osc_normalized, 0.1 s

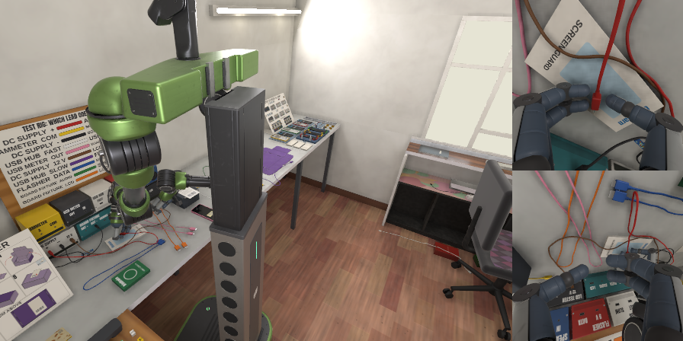R 353 -136 925, 45 14 -88, 8 98 20, 22, tips 0 -20 130, 12 19 131, -12 19 130. L 500 -23 810, 4 -3 -100, -28 96 -3, 20, tips 0 19 129, 12 -18 130, -12 -18 130. Base. Camera -409 699 1757, 28 -82 -50, -94 -33 2

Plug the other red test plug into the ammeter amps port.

[-0.003, 0.002, 0.002, 0.000, 0.000, 0.000, 0.66, 0.000, 0.000, 0.000, 0.000, 0.000, 0.000, 0.000, 0.000, 0.000, -0.002, 0.003, -0.001, 0.000, 0.000, 0.000, 0.67, 0.000, 0.000, 0.000, 0.000, 0.000, 0.000, 0.000, 0.000, 0.000, 0.000, 0.000, 0.000]
